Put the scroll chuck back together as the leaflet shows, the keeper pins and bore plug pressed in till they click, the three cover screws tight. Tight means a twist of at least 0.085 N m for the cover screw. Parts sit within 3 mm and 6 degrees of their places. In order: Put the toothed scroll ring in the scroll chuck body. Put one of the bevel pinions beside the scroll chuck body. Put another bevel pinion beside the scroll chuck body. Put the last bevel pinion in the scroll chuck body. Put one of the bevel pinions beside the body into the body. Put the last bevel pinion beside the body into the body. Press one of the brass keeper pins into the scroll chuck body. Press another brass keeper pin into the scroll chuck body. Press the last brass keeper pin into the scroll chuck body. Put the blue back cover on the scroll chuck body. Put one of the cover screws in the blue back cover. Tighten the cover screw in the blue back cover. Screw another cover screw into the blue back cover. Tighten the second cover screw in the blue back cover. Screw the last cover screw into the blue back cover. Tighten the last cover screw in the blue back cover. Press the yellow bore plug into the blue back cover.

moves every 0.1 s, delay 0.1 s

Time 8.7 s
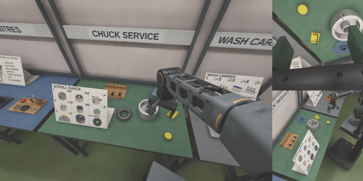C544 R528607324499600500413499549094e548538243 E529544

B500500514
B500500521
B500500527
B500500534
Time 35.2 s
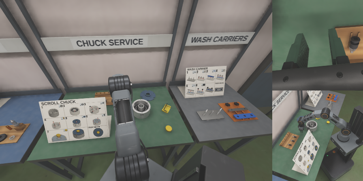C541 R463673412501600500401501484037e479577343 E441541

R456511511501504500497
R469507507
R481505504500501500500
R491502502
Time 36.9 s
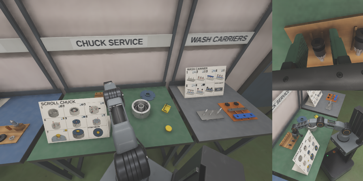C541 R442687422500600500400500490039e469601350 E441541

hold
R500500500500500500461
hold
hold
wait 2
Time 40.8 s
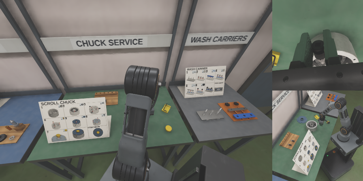C541 R518666363500600501400500491021e505548314 E441541

R503500499
hold
hold
R494499501500504500500
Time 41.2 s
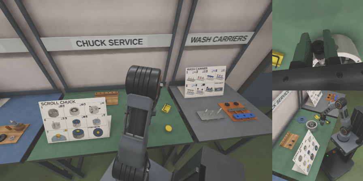C541 R520666362501600500400501491021e505548314 E441541

R487499502500508500500
R476499504500514500500
R466500507500519501500
R461500508501522501500
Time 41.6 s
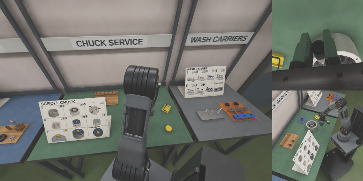C541 R516666362501600500400501499021e503548314 E441541

R462500507501522500500
R470499505500517500500
R481499503500511500500
R492499502
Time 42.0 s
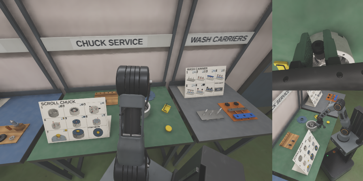C541 R500666365501600500405501531021e497548315 E441541

R497500501500502501500
hold
R501500500500500500500
hold
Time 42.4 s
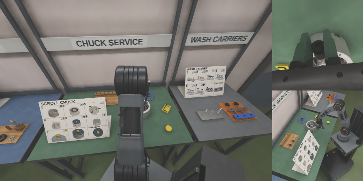C541 R497666366500600500407500536021e496548315 E441541

hold
R499505499
R499512498
R498521497
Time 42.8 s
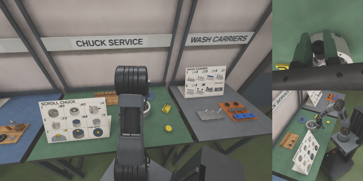C541 R497667366500600500406500535021e496548316 E441541

R499527497
R500525500
R501518504
R504509509
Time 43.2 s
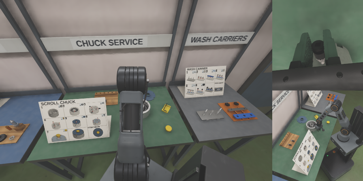C541 R497677365500600500406500535021e496553323 E441541

R506503514
R506500517
R508499524
R509498527
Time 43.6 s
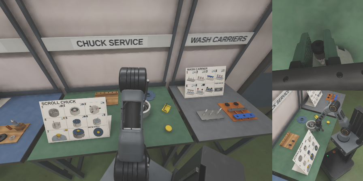C540 R498679367500600498406501535021e497556328 E441541

R509498525504500499509
R507498521504501499500
R506498518
hold
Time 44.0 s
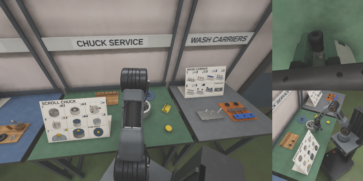C540 R500680372500600497406501535021e498558330 E441541

hold
R500500501
R499499498
R498500495
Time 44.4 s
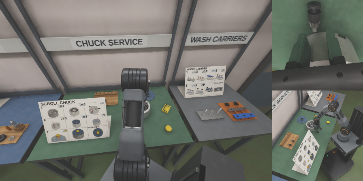C541 R501679375500600500407500536030e498558330 E441541

R496500491
R494500488500499500500
R495500488
hold
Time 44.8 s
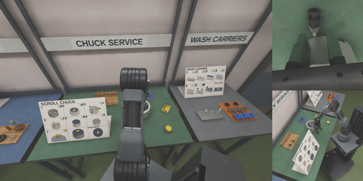C541 R499679372500600500406500535030e498557328 E441541

hold
R500500500
R500500500500500500483
hold
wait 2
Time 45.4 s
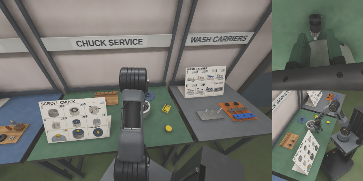C541 R499679370500600500406500535030e497556327 E441541

hold
hold
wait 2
R501500501
R502500504
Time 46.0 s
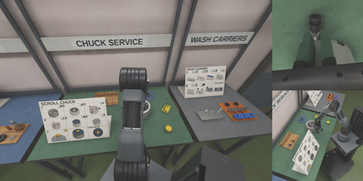C541 R499679370500600500406500535013e497556327 E441541

R503500507
R504500509
R504500510
R503500509
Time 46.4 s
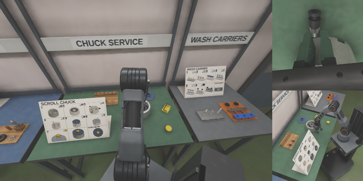C541 R500679373500600500406500535013e498557328 E441541

R502500506
hold
hold
R499498497
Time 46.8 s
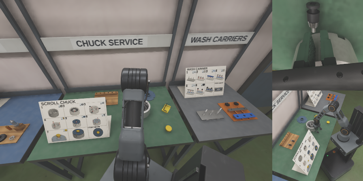C541 R501679375500600500406500535013e498558330 E441541

R497494493
R496482490
R497471491
R498464495
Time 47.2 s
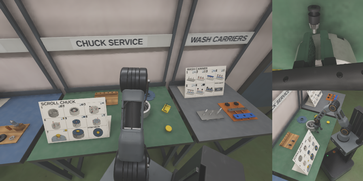C541 R500676373500600500406500535013e498555326 E441541

R499464498
R499472500
R500483500
R500493500
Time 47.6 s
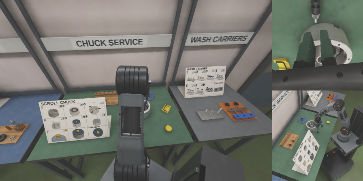C541 R499662371500600500406500535013e497548316 E441541

hold
R500500500
hold
B501500499
B507500491
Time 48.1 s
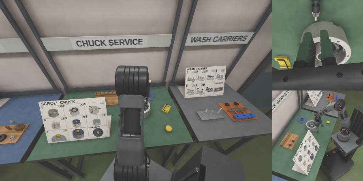C541 R499660371500600500406500535013e497548314 E441541

B517500475
R499500501500501500500 B530499456
B540498441
R500500501 B545497434
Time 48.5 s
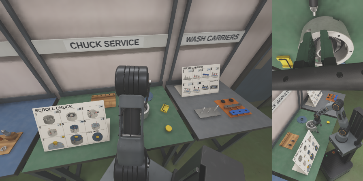C541 R499660371500600500407500536013e497547313 E441541

B546497433
B544497438
B538498448
B527499463
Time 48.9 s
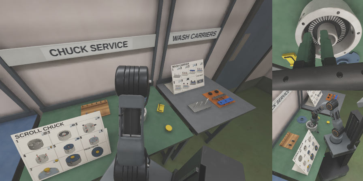C541 R500660371500600500407500536013e498547313 E441541

R501500499 B515499481
hold
R500500499
hold
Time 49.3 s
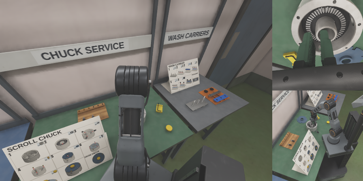C541 R499660371500600500407500536013e497548314 E441541

hold
hold
hold
B501500498
B509500488
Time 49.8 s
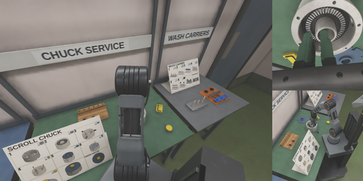C541 R499660371500600500407500536013e497548314 E441541

B520499471
B528499458
B528499460
R501500500 B520500473
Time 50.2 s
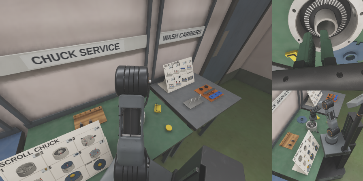C541 R499660371500600500407500536013e498548313 E441541

hold
hold
hold
R499500500
